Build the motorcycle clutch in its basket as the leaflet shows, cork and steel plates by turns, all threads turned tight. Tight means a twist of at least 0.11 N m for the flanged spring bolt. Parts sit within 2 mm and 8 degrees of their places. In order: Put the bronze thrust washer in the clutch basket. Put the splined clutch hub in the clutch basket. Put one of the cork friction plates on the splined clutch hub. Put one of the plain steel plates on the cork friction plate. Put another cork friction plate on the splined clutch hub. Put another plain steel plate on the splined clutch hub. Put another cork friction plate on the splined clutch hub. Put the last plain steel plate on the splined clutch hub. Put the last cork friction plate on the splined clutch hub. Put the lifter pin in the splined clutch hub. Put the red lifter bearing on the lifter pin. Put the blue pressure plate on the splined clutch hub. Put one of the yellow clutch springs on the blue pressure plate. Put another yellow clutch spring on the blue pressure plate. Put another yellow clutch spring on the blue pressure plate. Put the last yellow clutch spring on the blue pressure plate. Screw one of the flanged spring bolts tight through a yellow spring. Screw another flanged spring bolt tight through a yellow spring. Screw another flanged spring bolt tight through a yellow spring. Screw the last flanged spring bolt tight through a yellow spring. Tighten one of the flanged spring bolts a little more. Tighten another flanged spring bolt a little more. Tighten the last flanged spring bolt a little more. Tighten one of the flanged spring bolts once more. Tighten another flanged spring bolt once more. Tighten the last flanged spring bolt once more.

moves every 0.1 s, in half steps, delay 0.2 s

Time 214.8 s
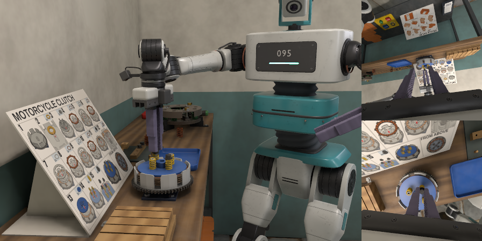C511 R483564477500600501550500587013e489512549 L582548447417550526470500405040e686556469

R499502502500600500511e505518498
R499502502500570500500
R499502502500528500500
hold
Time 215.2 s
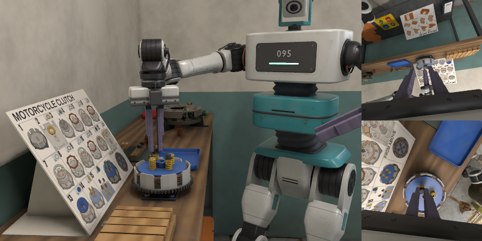C511 R483564476500600500599500516013e490515549 L582548447417550526470500405040e686556469

R499502502500500500500
hold
R501498498
hold
hold
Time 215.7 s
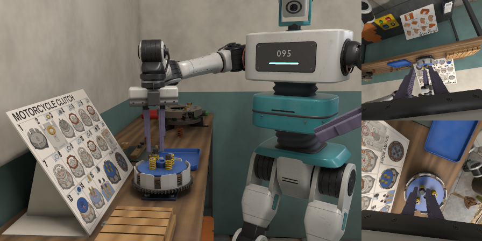C511 R483564477500600500600500510024e490516549 L582548447417550526470500405040e686556469

R500498500500452500500
R500496500500402500500
R500496500500388500500
R500498500500388500500
R500500500500386500500e494482504
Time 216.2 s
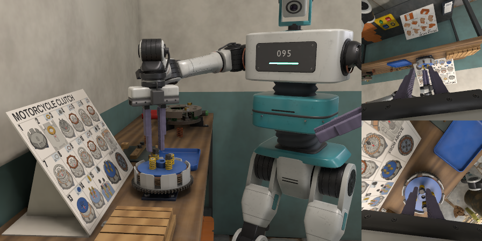C511 R483564477500600500589500545024e489515549 L582548447417550526470500405040e686556469

R500500500500386500500
R500498500500388500500
R500500500500386500500
R500500500500386500500
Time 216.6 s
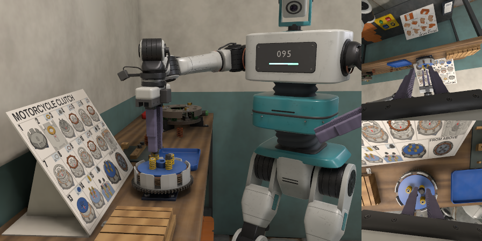C511 R483564477500600500523500597024e488512550 L582548447417550526470500405040e686556469

R500500500500386500500
R500500500502386501500
R500500500502388501500
R501500498501388498500
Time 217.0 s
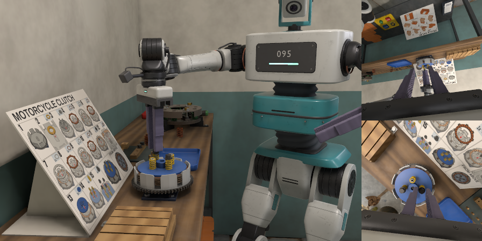C511 R483563477500600500440500580024e488510550 L582548447417550526470500405040e686556469

R500500500501386498500
R500498500500386500500
R500498500500388500500
R500500500500388500500
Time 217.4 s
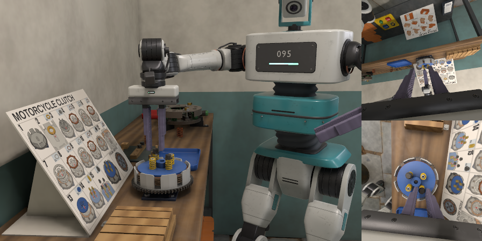C511 R483564477500600501400500506024e488508550 L582548447417550526470500405040e686556469

R500502500501386498500
R500500500501386498500
R500500500500386500500
R500500500500386500500
